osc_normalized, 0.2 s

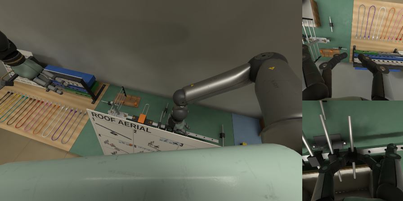R 339 -167 135, -2 -6 -100, -35 -93 6, 15, tips 0 -16 143, 23 89 140, 0 16 146, -23 83 143. L 506 478 413, 0 0 -100, 33 94 0, 26, tips 0 23 144, 23 -102 129, 0 -21 147, -23 -102 129. Base. Camera 125 -3 846, 52 -4 -85, -7 -100 0

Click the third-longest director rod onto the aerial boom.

[-0.003, 0.004, -0.007, 0.000, 0.000, 0.000, 0.86, 0.000, -0.205, 0.113, 0.000, 0.000, 0.000, 0.000, 0.299, 0.215, 0.000, 0.000, 0.000, 0.000, 0.000, 0.000, 0.000, 0.000, 0.000, 0.59, 0.000, 0.000, 0.000, 0.000, 0.000, 0.000, 0.000, 0.000, 0.000, 0.000, 0.000, 0.000, 0.000, 0.000, 0.000]
